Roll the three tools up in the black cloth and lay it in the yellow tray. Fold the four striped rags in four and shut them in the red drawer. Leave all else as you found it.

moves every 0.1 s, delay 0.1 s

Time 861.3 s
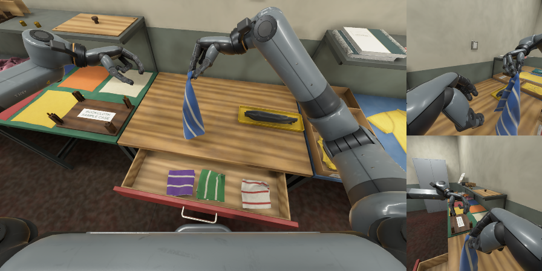C554 R493568360447577465433487573000t515540624i524553626m506551625r486543556e587578299 L441576369566573480451521415039t516481623i526425624m506426624r487460567e378549274 E500555

R502499501501487498500
R501499500501486498500
R501500500501486498500
R501500501502487498500
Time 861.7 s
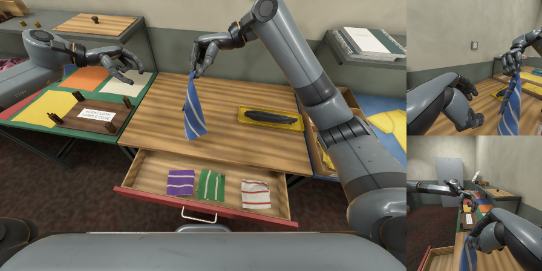C554 R494567360457579456419488558000t515540624i524553626m506551625r486543556e583574304 L441576369566573480451521415039t516481623i526425624m506426624r487460567e378549274 E500555

R501500500502487498500
R502500500502487498500
R502499500502487499500
R501499500502487499500
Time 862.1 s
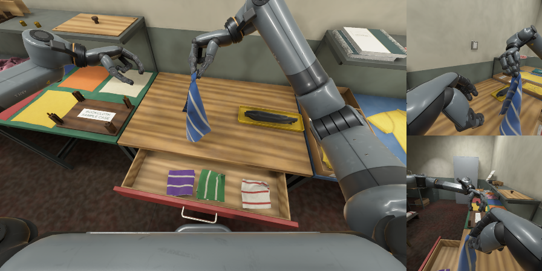C554 R495568360468581451409489540000t515540624i524553626m506551625r486543556e577570308 L441576369566573480451521415039t516481623i526425624m506426624r487460567e378549274 E500555

R501500500502488498500
R501500500502491499500
R501499500501494499500
hold
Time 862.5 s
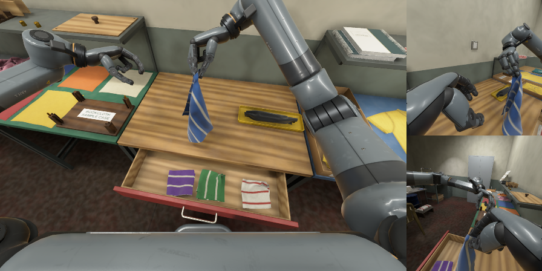C554 R496568360478583449403489523000t515540624i524553626m506551625r486543556e572566311 L441576369566573480451521415039t516481623i526425624m506426624r487460567e378549274 E500555

R500500499500499500500
hold
hold
hold
